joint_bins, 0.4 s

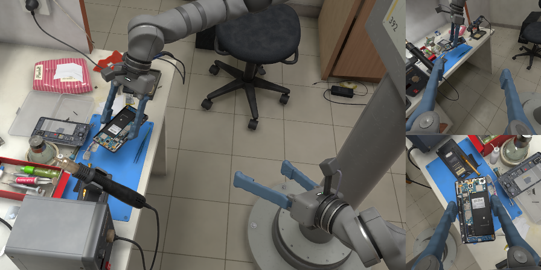R joints 56 14 -52 59 -144 76 -42, 726 -51 93, 33 39 -86, 77 -64 1, 75. L joints -17 43 11 133 105 -67 135, 416 202 228, 48 -77 -41, -87 -35 -36, 124. Camera 642 621 961, -12 -58 -80, -99 12 6

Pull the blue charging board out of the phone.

138 139 101 162 103 137 221 150 128 128 128 128 128 128 128 255
